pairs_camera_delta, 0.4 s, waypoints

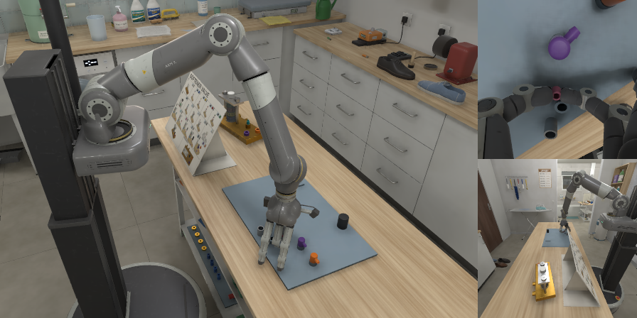R 137 255 1243, 0 83 56, -39 52 -76, 7, tips 0 -18 157, 30 109 169, 0 13 159, -30 107 170. Base. Camera 936, 0 -82 -57

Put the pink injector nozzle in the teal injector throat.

position x=+0 y=-14 z=-10 rotation rx=-0.1 ry=+0.0 rz=-0.1 grip=-7 thumb thumb_x=+0 thumb_y=+11 thumb_z=-6 index index_x=+0 index_y=-12 index_z=+7 middle middle_x=+0 middle_y=-18 middle_z=-10 ring ring_x=+0 ring_y=-8 ring_z=+4 | base forward=+0 left=+0 turn_left=+0.0
